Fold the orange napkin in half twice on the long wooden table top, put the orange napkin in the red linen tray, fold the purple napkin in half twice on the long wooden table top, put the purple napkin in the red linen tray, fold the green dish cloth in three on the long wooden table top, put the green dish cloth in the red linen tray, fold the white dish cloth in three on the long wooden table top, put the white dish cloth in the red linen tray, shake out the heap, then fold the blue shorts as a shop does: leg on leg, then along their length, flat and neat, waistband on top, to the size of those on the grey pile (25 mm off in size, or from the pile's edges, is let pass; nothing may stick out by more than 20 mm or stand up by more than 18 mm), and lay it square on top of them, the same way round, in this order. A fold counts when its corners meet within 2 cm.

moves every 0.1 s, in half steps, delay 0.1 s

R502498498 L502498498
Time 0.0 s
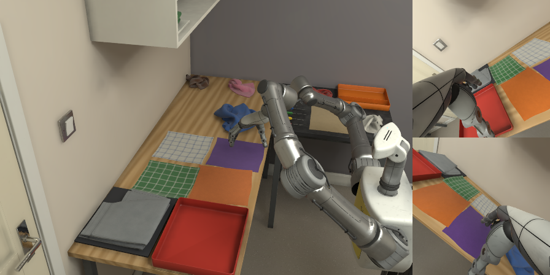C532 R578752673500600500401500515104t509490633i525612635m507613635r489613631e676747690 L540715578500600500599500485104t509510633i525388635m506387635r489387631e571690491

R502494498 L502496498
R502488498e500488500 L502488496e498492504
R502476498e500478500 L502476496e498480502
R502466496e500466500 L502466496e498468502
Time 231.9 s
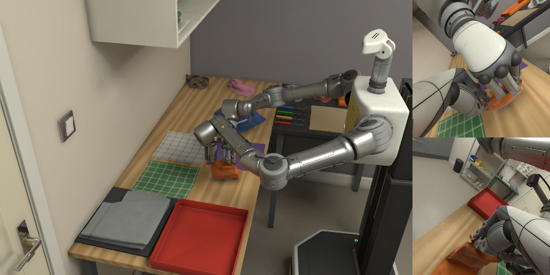C532 R526772625500600498485498401000t517540634i527553635m507552636r488552632e585737715 L506773628501600502485502401000t517459634i528446636m505447635r489449631e561724541

R496540456t503529488 L496540456t503471487
R496538454t503529487 L496540456t503471487
R496540454t503529487 L496538454t503471487
R496538452t503529487 L496536454t503471487e508510486
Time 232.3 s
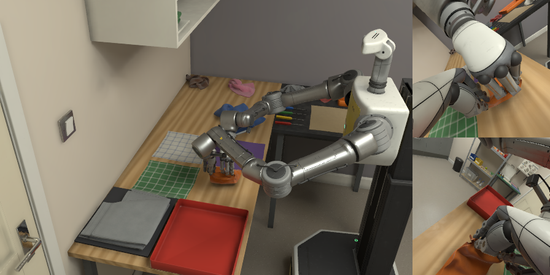C532 R525781615500600498485498401000t517540634i527553635m507552636r488552632e584741706 L505782618501600502485502401000t517459634i528446636m505447635r489449631e563728536

R496536452t503529488m499490495 L494536454t503471487
R496536454t503529488 L496536454t503471487
R496538454t503529487 L496538454t503471487
R498536458t503529487 L496536458t503471487
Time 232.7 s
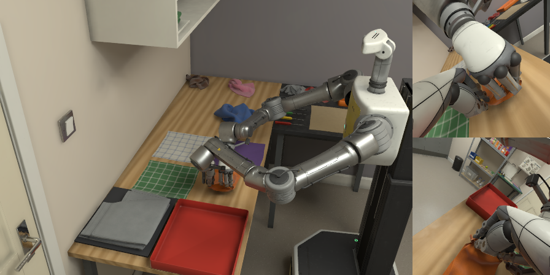C532 R523789605500600498485498401000t517540634i527553635m509552636r488552631e583744696 L503790608501600502485502401000t517459634i528446636m505447635r489449631e566731532

R498534462t503529487 L498534464t503471487
R498528472t503529487 L498526472t503471487
R500522480t503529487 L498520480t503471487
R502512488t503529487 L500512490t503471487
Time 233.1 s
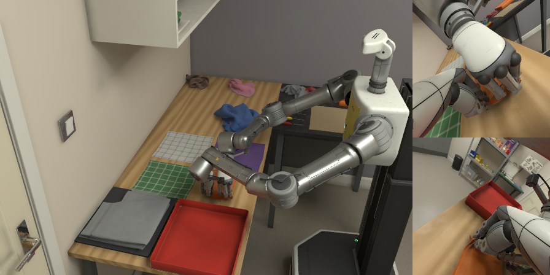C532 R522796598500600498485498401000t517540634i527553635m509552636r488552631e583746689 L502796602501600502485502401000t517459634i528446636m505446635r489449631e567733530

Rt503529487 Lt503471487
Rt503529487 Lt503471487
Rt503529487 Lt503471487
Rt503529487 Lt503471487
R502502504t503529487 L502500504t503471487
R502506506t503529487 L502504506t503471487
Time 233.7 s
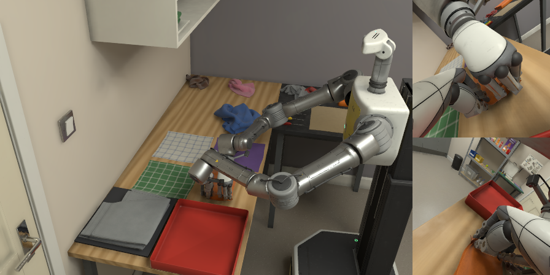C532 R522797598499600498485498401000t517540634i527553635m509552636r488552631e584746688 L502797601501600502485502401000t517459634i527446636m505447635r489449631e567734531

R504508508t503529487 L502506506t503471487
R504508508t503529487 L504508506t503471487
Rt503529487 L504508506t503471487
Rt503529487 Lt503471487
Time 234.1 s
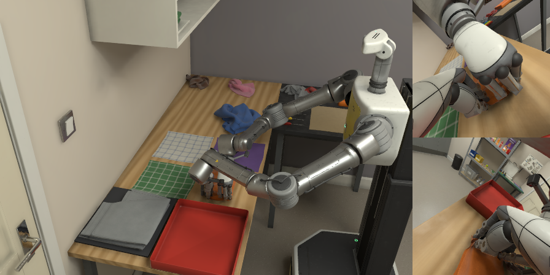C532 R522798599499600498485498401000t517540634i527553635m509553636r488552631e584747689 L502798602501600502485502401000t517459634i527447636m505446635r489449631e567734531

Rt503529487 Lt503471487
Rt503529487 Lt503471487
Rt503529487 Lt503471487
Rt503529488 Lt503471487
Rt502520492i496492496m498497497r500505501 Lt502480492i495510496m501501498r500494501
Rt499500498i498509500m499511499r500512501 Lt499499497i499492500m501488500r500484501
Rt497485500i499522501m500523500r500522500 Lt498514500i499484500m501480501r500481501
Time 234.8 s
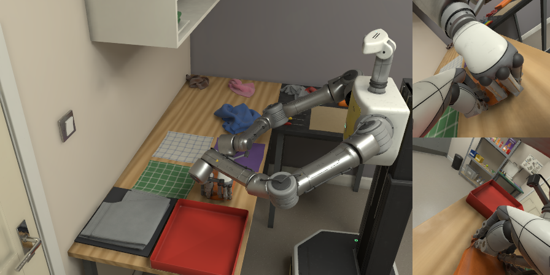C532 R522798599499600498485498401000t517541634i526554636m508554636r488554632e584747689 L502798603501600502485502401000t517459634i527445636m506445635r489446632e567735532

Rt497480501i501525501m499525501 Lt497518500i499479500m500484500r500480500
Rt497479501i499519499m498517500r500509499 Lt497517501i499478499m500486500r500488499
Rt498485500i499507499m498506499r500508499 Lt499507500i498482499m500491500
Rt498490499i499500499r500506500 Li498488498m500496500
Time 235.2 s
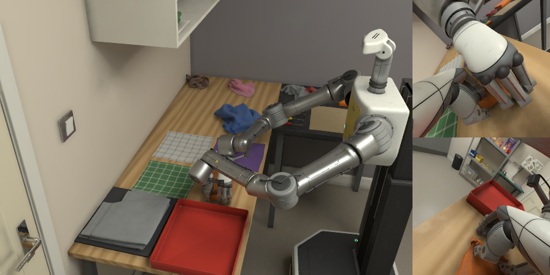C532 R523798599500600498485498401041t514522634i525579636m506579636r488573631e584747689 L502799602501600502485502401035t514475634i525424635m506424635r489424631e567735532

Rm500499500 Li499498500m500501500
Rt500499500 Li501505501
Rt501505501 Lt500500501i501507502
Rt501507501 Lm500500501
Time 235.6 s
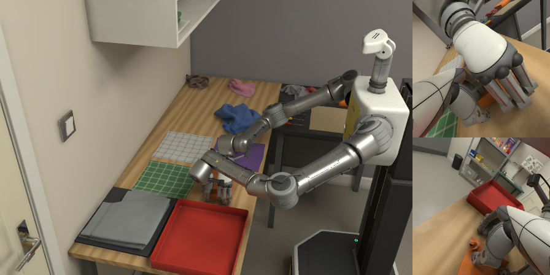C532 R522798599500600498485498401047t513516633i525579635m506579635r488579632e584747689 L502799603501600502485502401038t514476634i524420635m506423635r489423631e567735532

hold
Rt501504500 Li500502500
Rt500503500
hold
hold
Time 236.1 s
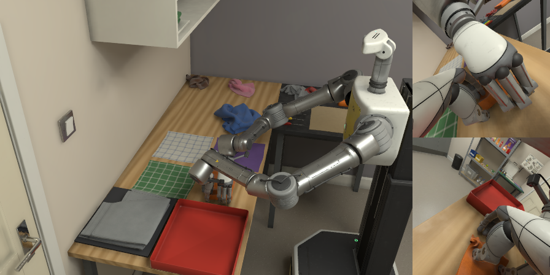C532 R522798599500600498485498401039t514524634i525579635m506578635r488579632e584747689 L502798603501600502485502401036t514475635i525424636m507423636r489423631e567735532

hold
Lt500499500i501501500
hold
Lm500500499
R502500502 Li500500499
Lt500500499
hold
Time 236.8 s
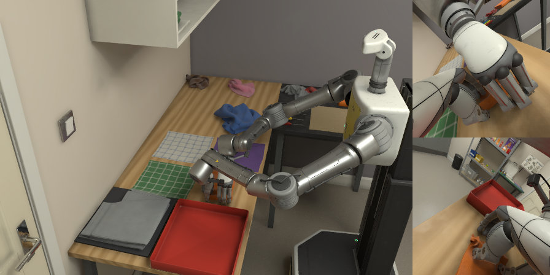C532 R522798599500600498485498401039t514524634i525579635m506578635r488579632e584747689 L502799602501600501485502401035t514475634i525424635m506423635r489423631e567735532

R502496502 L502500500i499499501m500500501
R502486502t500499500 L502492500
R502474502 L502482502
R504460502500502500500 L504468502
R504450504500504500500 L504460502t500500501
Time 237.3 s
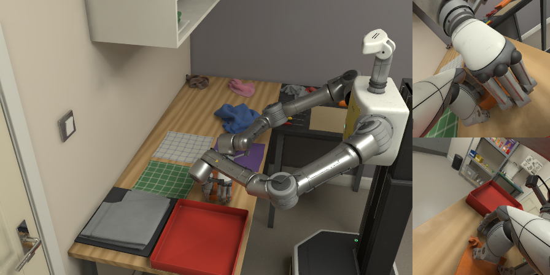C532 R522795599500600498484498401039t514523634i525579635m506578635r488579632e583745690 L502797602501600502485502401036t514475634i524423636m507423636r489423631e567733531

R504446510500506500500 L502454502500496500500
R506446520500508500500e492478526 L502452504500492500500e496474492
R508448534500510500500 L502452506500488500500
R510450544500510500500 L502452512500488500500
